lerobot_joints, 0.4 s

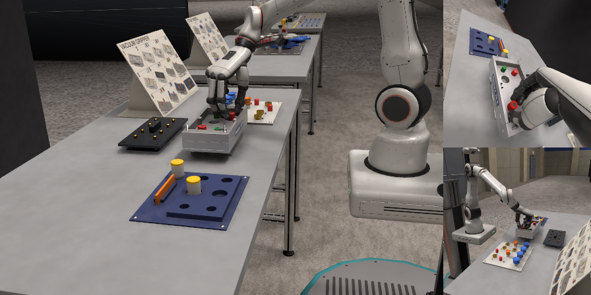R joints 24 5 112 24 73 -116, 540 -55 78, -1 5 -100, 63 77 4, 25, tips 21 44 177, 33 90 179, 9 89 178, -14 58 87, -31 56 79. Torso joints 374. Base. Camera 251 1203 468, 23 -90 -37, -97 -23 -4
{"j1.pos": 24.2, "j2.pos": 5.1, "j3.pos": 112.0, "j4.pos": 24.1, "j5.pos": 73.0, "j6.pos": -115.9, "grip.pos": 18, "thumb_x.pos": 21.2, "thumb_y.pos": 43.8, "thumb_z.pos": 176.7, "index_x.pos": 33.5, "index_y.pos": 90.3, "index_z.pos": 178.6, "middle_x.pos": 9.1, "middle_y.pos": 89.2, "middle_z.pos": 178.0, "ring_x.pos": -14.0, "ring_y.pos": 57.5, "ring_z.pos": 87.4, "little_x.pos": -31.4, "little_y.pos": 56.4, "little_z.pos": 78.8, "t1.pos": 373.9, "forward.pos": 0.0, "left.pos": 0.0, "turn_left.pos": 0.0}

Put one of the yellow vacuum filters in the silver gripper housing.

{"j1.pos": 24.1, "j2.pos": 3.5, "j3.pos": 109.6, "j4.pos": 21.5, "j5.pos": 76.5, "j6.pos": -114.1, "grip.pos": 29, "thumb_x.pos": 21.3, "thumb_y.pos": 35.2, "thumb_z.pos": 176.7, "index_x.pos": 33.5, "index_y.pos": 96.5, "index_z.pos": 178.4, "middle_x.pos": 9.1, "middle_y.pos": 96.9, "middle_z.pos": 178.0, "ring_x.pos": -13.7, "ring_y.pos": 57.2, "ring_z.pos": 92.5, "little_x.pos": -30.3, "little_y.pos": 56.4, "little_z.pos": 82.4, "t1.pos": 373.9, "forward.pos": 0.1, "left.pos": -0.1, "turn_left.pos": 0.0}
